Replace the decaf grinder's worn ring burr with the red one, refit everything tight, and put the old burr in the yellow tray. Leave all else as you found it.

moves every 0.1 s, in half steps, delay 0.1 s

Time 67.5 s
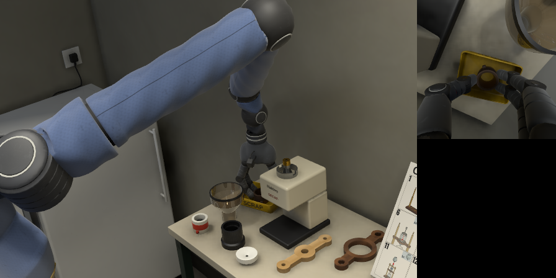C527 R512742634500600500410500543038t500469677i515530678m485529678e517585549

R498494498500502500500t500498500i500503500m500503500
R498474498t500497500i500504500m500504500
R498450498502502498500t500501500i500500499m500500499
R493426495511504491500t500494500i500506500m500506500
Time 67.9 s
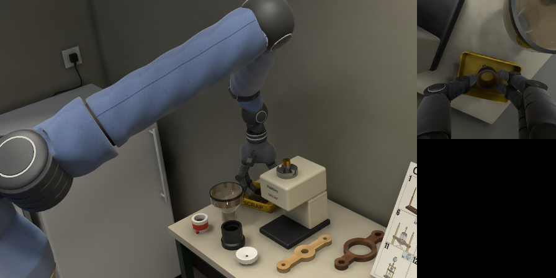C527 R512739634500600500410500544044t500466677i515533679m485533678e518582546

R484414488520508483500t500492500i500508500m500508500
R475418481530510478500i500507500
R467434476533510476500
R456452471535512477500
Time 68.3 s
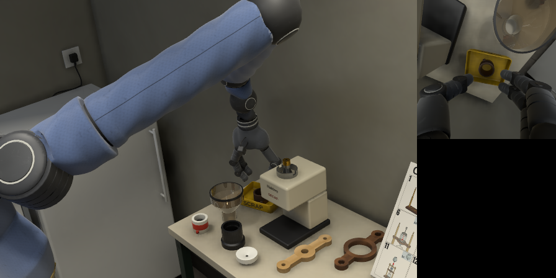C527 R510724633511598514412503548057t500460677i515539678m485539678e520577533

R443464467532512480500
R428478457523514489500
R415490448516516500500
R410496445511518507500
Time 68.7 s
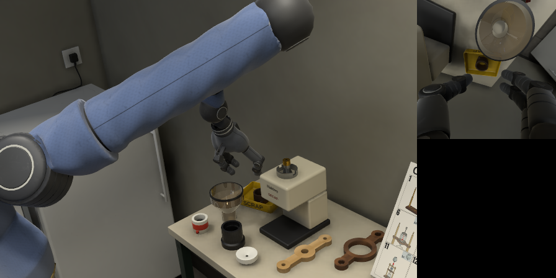C527 R499716626526591533418503557059t500459677i515540678m485540678e523576521

R408498443505518511500
R410500445494518517500
R417504450483516522500e491492521
R429514461473514528500e493498523
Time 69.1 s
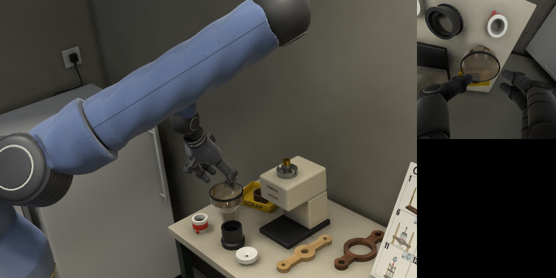C527 R480716615524591534426494567059t500459677i515541678m485540678e522573523

R446526469467512528500
R461540479467510526500
R470552486469508524500
R481558492476506517500
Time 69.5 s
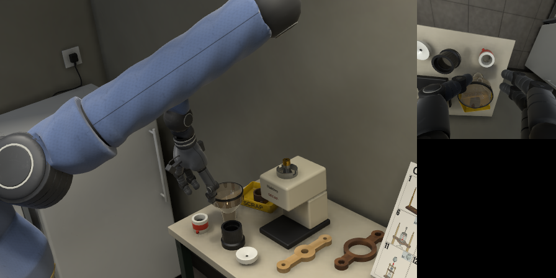C527 R467724607507599510435497576059t500459677i515541678m485540678e518574535

R491556495485506510500
R498534496493504505500
hold
hold
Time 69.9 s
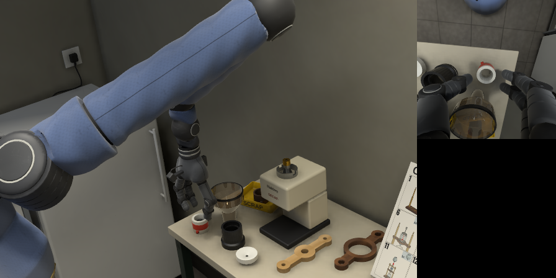C527 R465734606501600500438500578059t500459677i515541678m485540678e517577541

hold
R498508496
R497520494t500505500i500495500m500496500
R500530496t500506500m500495500
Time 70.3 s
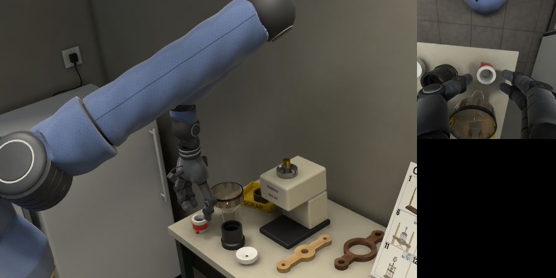C527 R465735605500600500438500578059t500459677i515540678m485540678e518578542

R500534498t500506500i500495500m500495500
R498530498t500506500i500495500m500495500
R496520499t500506500i500494500m500495500
R498508498t500506500i500494500m500495500
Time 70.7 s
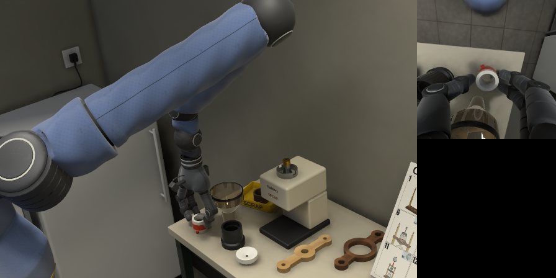C527 R465741605500600500438500578047t500466677i515535678m485535678e518581545

R498500498t500501500i500494500m500495500
Rt500503499i500498499m500499500
Rt500508497i500494498m500495498
Rt500514496i500491498m500492498
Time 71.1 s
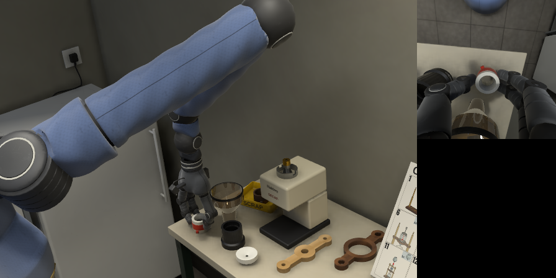C527 R465743605500600500438500578040t500469677i515531678m485531678e518582546

Rt500515495i500490497m500491497
Rt500514496m500491498
Ri500489497
R498494498
R498480498
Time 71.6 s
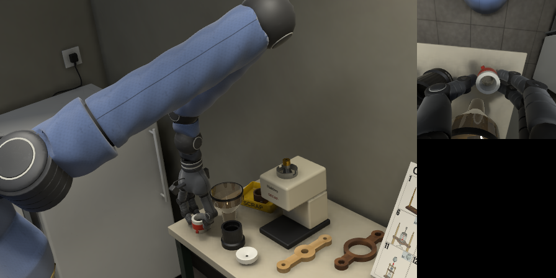C527 R465743605500600500438500578039t500470676i515531678m485531678e518582545

R498462498500498500500
R498440498500494500500
R500424498500488500500
R504406500500482500500
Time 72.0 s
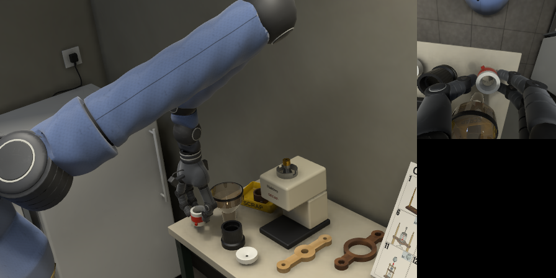C527 R465732605500600500434500575039t500470676i515531678m485531678e518576539

R510394497498476500500
R516388496498470500500e502458433
R526388495500468500500
R537392493500466498500
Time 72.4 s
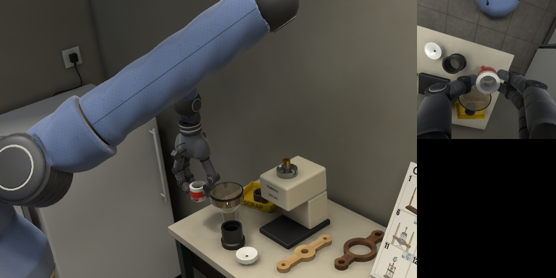C527 R468712605499600500422499563039t500470676i515531678m485531678e518568528

R547396492498462498500
R557404491498460498500
R571414487498462498500
R585430483498462498500
